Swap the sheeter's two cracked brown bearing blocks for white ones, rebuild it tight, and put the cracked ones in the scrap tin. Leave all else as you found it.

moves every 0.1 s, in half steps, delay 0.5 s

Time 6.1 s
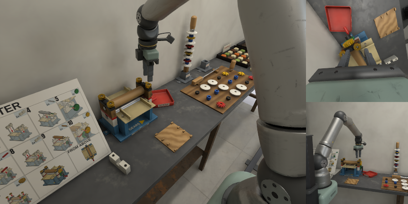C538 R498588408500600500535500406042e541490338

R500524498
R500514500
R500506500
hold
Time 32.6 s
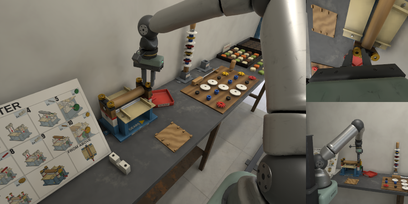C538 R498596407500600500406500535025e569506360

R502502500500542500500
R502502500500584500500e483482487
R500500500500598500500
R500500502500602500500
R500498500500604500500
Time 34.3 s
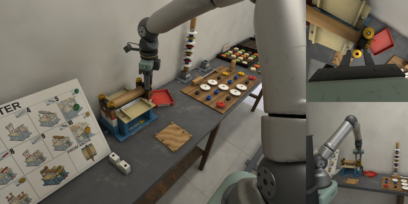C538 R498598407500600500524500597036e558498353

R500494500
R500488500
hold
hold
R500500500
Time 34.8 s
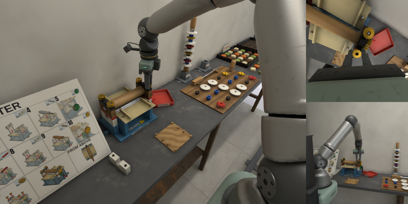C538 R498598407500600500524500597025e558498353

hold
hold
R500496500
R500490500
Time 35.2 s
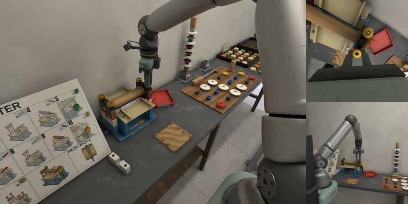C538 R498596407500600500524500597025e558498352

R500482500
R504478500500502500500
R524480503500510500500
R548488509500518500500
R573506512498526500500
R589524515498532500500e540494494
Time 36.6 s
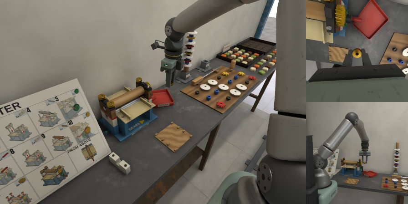C538 R524600412500600500554501584025e570495349

R500558500
R500542500
R500528500
R500518500
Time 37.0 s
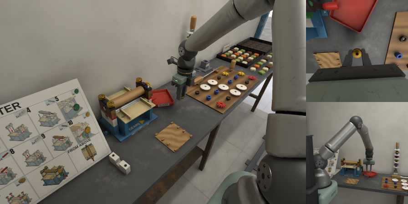C538 R537620414500600500571500571025e572501356

R500512500
R500506500
hold
hold
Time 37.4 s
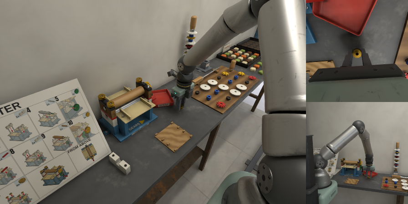C538 R538634414500600500572500569025e570508362

R500502500500500500511
hold
hold
hold
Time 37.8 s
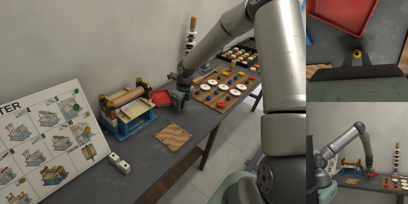C538 R538637414500600500572500569025e569510364

hold
hold
R500492500
R500484500
R500474500e513488489
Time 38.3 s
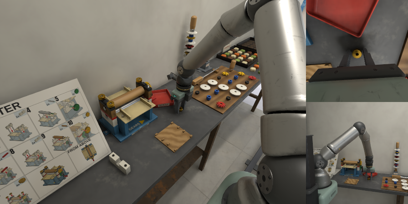C538 R537637414500600500572500569036e569510364

R500464500500504500503
R496448500500520500500
R484434501500542500500
R470422504500562500500
R454416505500576500500
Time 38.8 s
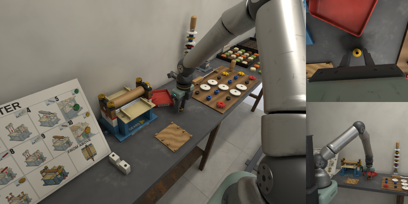C538 R537634414500600500572500569036e571509362

R440416507500582500500
R429422508500582500500
R421430508500582500500e451484479
R417434509500582500500
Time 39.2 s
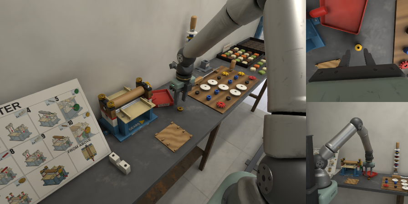C538 R534620415500600500590500544039e567500356

R413442509500582502500
R409450509500582502500
R409462509500582500500
R411476509500580500500
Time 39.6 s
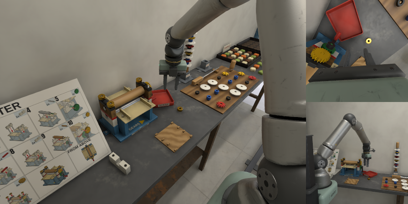C538 R519602416500600500598500482039e555494349

R429502508500568500500
R454524505500552500500
R480530503500530500500
R494526500
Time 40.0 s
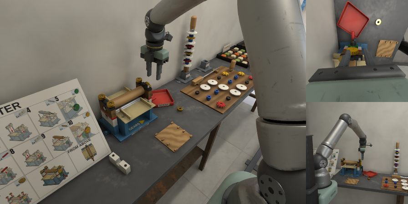C538 R499590417500600500569500427039e542496347

R500518500
R500512502
hold
R502502500
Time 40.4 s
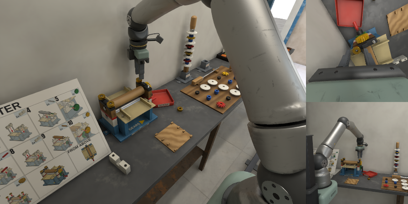C538 R488593418500600500536500407039e534500348

hold
hold
R500500500500500500461
hold
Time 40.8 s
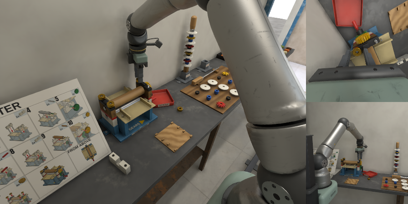C538 R487596419500600500534500406039e532501349

hold
hold
R500500500500494500500
R500500500500460500500
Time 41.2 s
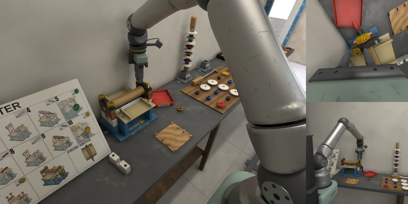C538 R488596419500600500535500406039e532501349

R500500500500424500500e523502513
R500500500500404500500
R500500500500394500500
R500500500500392500500
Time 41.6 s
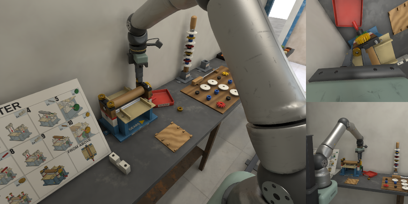C538 R488596419500600500535500406025e532501349

R500500500500392500500
R500500498498394500500e529510518
R500500498498394500500
R500500498498392500500
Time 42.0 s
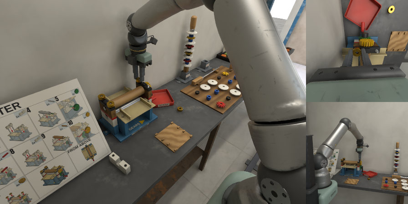C538 R487596419500600500582500442025e536502351

R500500498500392500500
R500500498500392500500
R500500498498392500500e527516522
R500500500498392500500
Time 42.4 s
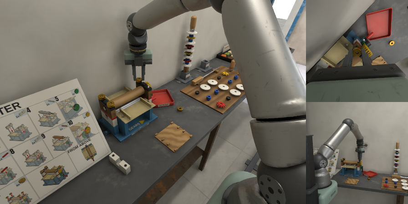C538 R487596419500600500595500531025e543504356

R500500500500392500500
R500500500500392500500
R500500500500392500500e525522517
R500500500500394500500
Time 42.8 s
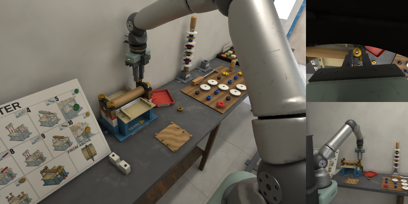C538 R487596419500600500549500587025e547505358

R500500500500396500500
R500500500498410500500
R500500500498428500500
R500500500500452500500
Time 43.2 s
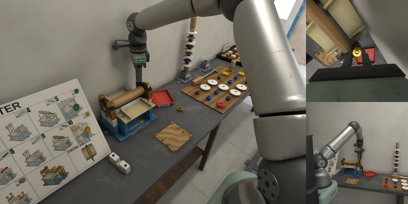C538 R487596418500600500459500591025e554510363

R500500500500472500511
R500500500500486500500
hold
R500500500
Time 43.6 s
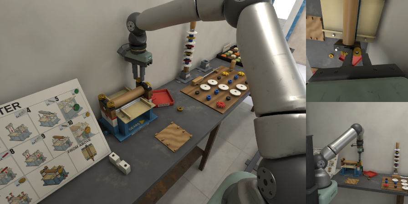C538 R487596418500600500413500550025e556513366

hold
hold
R500500500500544500500e496496498
R500500500500588500500
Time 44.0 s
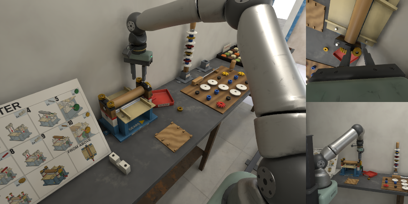C538 R487596418500600500405500532036e558514367

R500500500500604500500
R500500500500606500500
R500500500500606500500e481484487
R500500500500608500500
R500500500500608500500
R500498500500608500500
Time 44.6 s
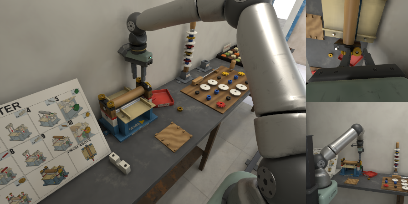C538 R487596419500600500427500569036e555512364

R500500500500608500500
R500500500500606500500e479490487
R500500500500606500500
R500500500500608500500
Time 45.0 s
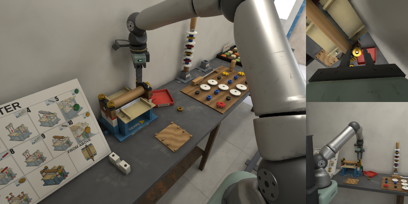C538 R487596419500600500502500600036e550508361

R500500498500606500500
R500500500500606500500
R500500500500608500500e479494489
R500500500500608500500
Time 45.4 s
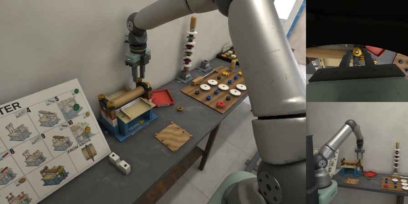C538 R487596418500600500568500573036e546505358

R502500500500606500500
R500500500500604500500
R500500500500596500500
R500500500500580500500
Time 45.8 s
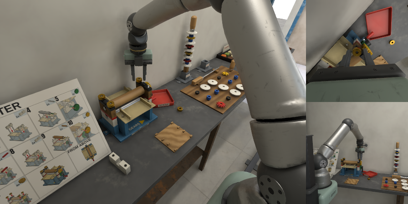C538 R487596418500600500600500499036e541503354

R500500500500546500500
hold
R500500500500502500500
R500500500500500500464
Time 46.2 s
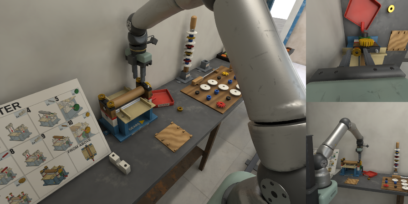C538 R487596418500600500567500426036e535502351

hold
hold
hold
R500500500500494500500
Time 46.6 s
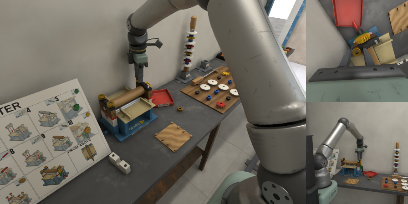C538 R487596419500600500535500406036e533501349

R500500500500460500500
R500500500500424500500e523502513
R500500500500404500500
R500500500500396500500
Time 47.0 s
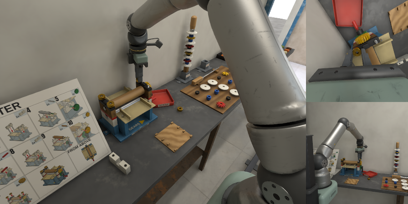C538 R487596419500600500534500406025e533501349

R500500500500394500500
R500500500500392500500
R500500500500392500500e529510520
R500500500500392500500
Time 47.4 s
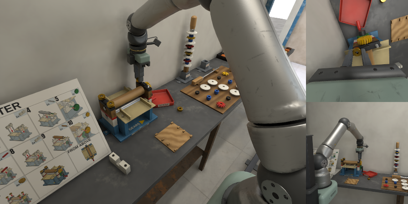C538 R487596419500600500561500421025e535501350

R500500500500392500500
R500500500500392500500
R500500500498392500500
R500500500498394500500e527516520
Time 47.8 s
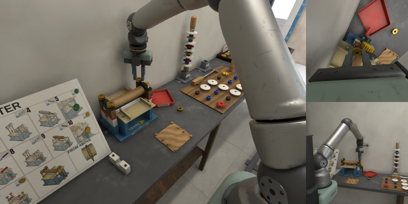C538 R487596419500600500600500491025e540502354

R500500500500394500500
R500500500500392500500
R500500500500392500500
R500500500500392500500e525522519
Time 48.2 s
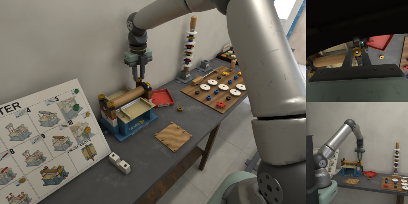C538 R487596419500600500566500575025e547506358

R500500500500392500500
R500500500498396500500
R500500500498410500500
R500500500500428500500
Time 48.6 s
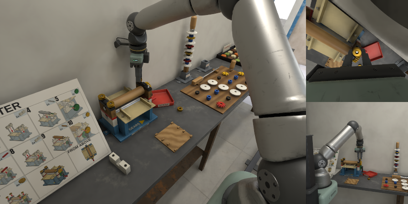C538 R487596419500600500489500599025e552509362

R500500500500452500500
R500500500500472500511
R500500500500488500500
R500500500500496500500
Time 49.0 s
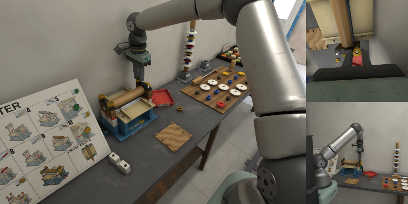C538 R487596419500600500421500561025e557513366

hold
hold
hold
hold
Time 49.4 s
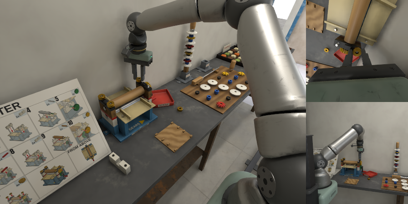C538 R487596419500600500405500533025e558514367

hold
R500500500500544500500e496496498
R500500500500588500500
R500500500500604500500
R500500500500606500500
R500500500500606500500
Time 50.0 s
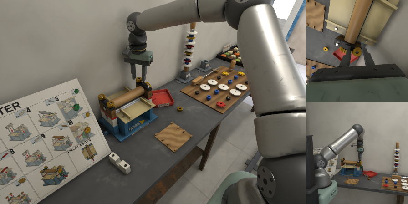C538 R487596419500600500405500532036e558514367

R500500500500608500500e481484485
R500500500500608500500
R500500500500606500500
R500500500500608500500
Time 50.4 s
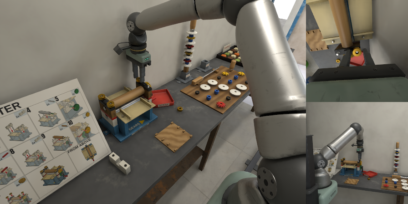C538 R487596419500600500452500588036e554510364

R500500500500608500500e481488485
R500500500500606500500
R500500500500606500500
R500500500500608500500
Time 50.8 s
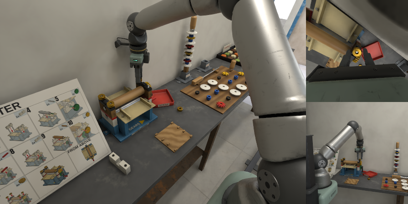C538 R488596419500600500523500597036e550508361

R500500500500608500500
R500500500500608500500
R500500500500606500500e481494487
R500500500500606500500
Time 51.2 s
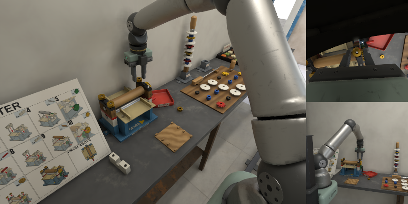C538 R487596419500600500587500549036e545505357

R500500500500604500500
R500500498500596500500
R500500500500580500500
R500500500500546500500
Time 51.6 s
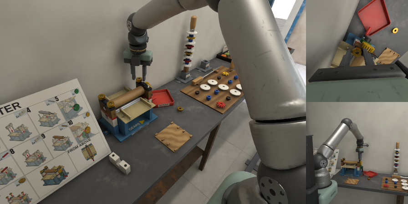C538 R487596419500600500591500459036e538502353

hold
R502500500500502500500
R500500500500500500464
hold
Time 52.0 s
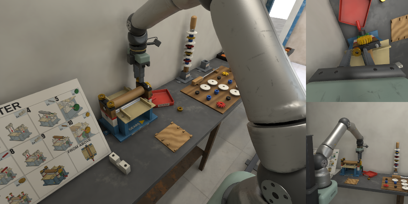C538 R487596418500600500541500409036e533501349

R500500500
hold
R500500500500494500500
R500500500500460500500
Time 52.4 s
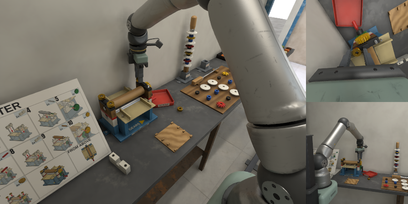C538 R487596419500600500534500406026e533501349

R500500500500424500500e521504513
R500500500500404500500
R500500500500396500500
R500500500500392500500
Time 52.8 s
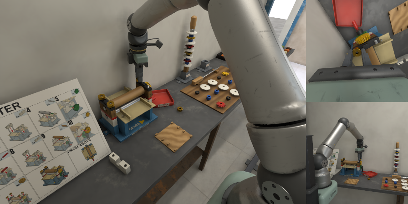C538 R487596419500600500535500406025e533501349

R500500500500392500500e529508518
R500500500500392500500
R500500500500392500500
R500500500500392500500
